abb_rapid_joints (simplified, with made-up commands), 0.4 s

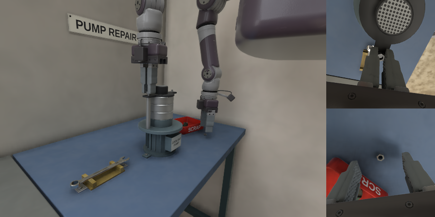R joints 7 54 44 95 -1 -14 -45, 312 -220 42, 1 1 -100, -64 77 0, 66. L joints -20 45 2 121 0 13 113, 386 72 218, 0 0 -100, -100 -6 0, 11. Torso joints 858. Base. Camera 56 447 276, 58 -79 -23, -80 -60 3
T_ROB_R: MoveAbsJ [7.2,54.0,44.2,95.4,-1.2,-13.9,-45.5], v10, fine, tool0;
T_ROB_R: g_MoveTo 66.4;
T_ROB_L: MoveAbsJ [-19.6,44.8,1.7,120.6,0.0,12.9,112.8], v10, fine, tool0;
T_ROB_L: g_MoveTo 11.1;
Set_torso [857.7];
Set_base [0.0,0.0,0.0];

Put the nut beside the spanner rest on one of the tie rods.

T_ROB_R: MoveAbsJ [7.1,54.0,44.1,95.3,-1.1,-13.8,-45.5], v10, fine, tool0;
T_ROB_L: MoveAbsJ [-19.4,44.4,3.1,119.3,-0.1,13.8,57.1], v20, fine, tool0;
T_ROB_L: g_MoveTo 0.0;
Set_base [0.1,0.1,0.0];
